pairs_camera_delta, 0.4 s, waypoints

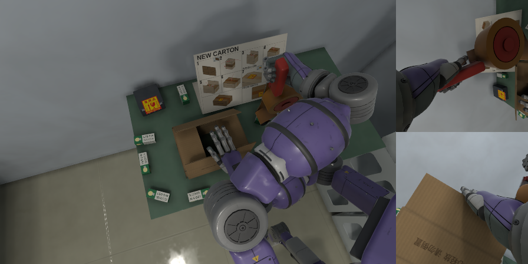R 75 77 788, -34 -29 89, -26 -88 -39, 29, tips 56 104 73, 27 143 97, 4 153 102, -18 145 98. L 152 -131 555, -79 7 62, -23 89 -39, 0, tips 65 -96 79, 22 -45 81, 5 -42 73, -12 -44 68. Base. Camera 987, 0 -35 -94

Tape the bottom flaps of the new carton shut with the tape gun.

R: position x=-11 y=-29 z=+26 rotation rx=-0.4 ry=+0.4 rz=-0.3 grip=+1 thumb thumb_x=+0 thumb_y=-1 thumb_z=+2 index index_x=+0 index_y=+0 index_z=+0 middle middle_x=+0 middle_y=+0 middle_z=+1 | L: position x=+7 y=+4 z=+20 rotation rx=+0.4 ry=-0.5 rz=+0.2 thumb thumb_x=+0 thumb_y=+0 thumb_z=+1 index index_x=+0 index_y=+1 index_z=-5 middle middle_x=+0 middle_y=-2 middle_z=-5 ring ring_x=+0 ring_y=+0 ring_z=-4 | base forward=+0 left=+0 turn_left=+0.0
